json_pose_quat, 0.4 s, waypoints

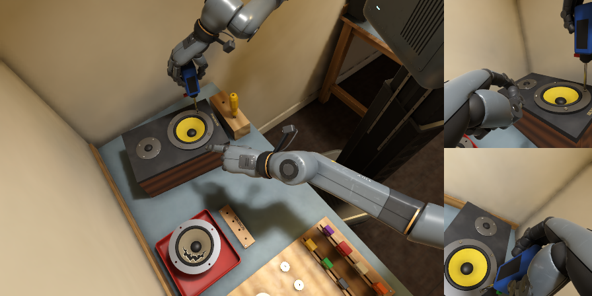R 580 -162 337, 2 -1 -100, 100 -4 2, 35, tips 11 25 122, 26 74 124, 6 79 124, -16 82 121. L 530 56 239, 16 -52 -84, -93 21 -30, 0, tips 35 -78 94, 30 -110 121, 6 -40 65, -13 -38 59. Base. Camera 583 409 928, -5 -48 -87, -97 25 -9
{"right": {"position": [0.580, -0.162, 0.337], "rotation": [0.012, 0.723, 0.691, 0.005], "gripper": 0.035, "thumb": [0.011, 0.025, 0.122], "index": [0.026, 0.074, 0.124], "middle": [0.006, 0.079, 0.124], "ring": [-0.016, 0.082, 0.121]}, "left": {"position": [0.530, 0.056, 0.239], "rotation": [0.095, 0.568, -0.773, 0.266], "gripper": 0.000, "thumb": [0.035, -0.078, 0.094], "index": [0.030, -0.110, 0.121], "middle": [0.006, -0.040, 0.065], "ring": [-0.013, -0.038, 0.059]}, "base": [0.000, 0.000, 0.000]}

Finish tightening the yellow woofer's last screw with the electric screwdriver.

{"right": {"position": [0.580, -0.165, 0.340], "rotation": [0.006, 0.732, 0.681, -0.001], "gripper": 0.020, "thumb": [0.029, 0.058, 0.111], "index": [0.025, 0.061, 0.121], "middle": [0.005, 0.069, 0.122], "ring": [-0.016, 0.075, 0.120]}, "left": {"position": [0.532, 0.055, 0.238], "rotation": [0.095, 0.568, -0.773, 0.265], "index": [0.029, -0.111, 0.120]}}
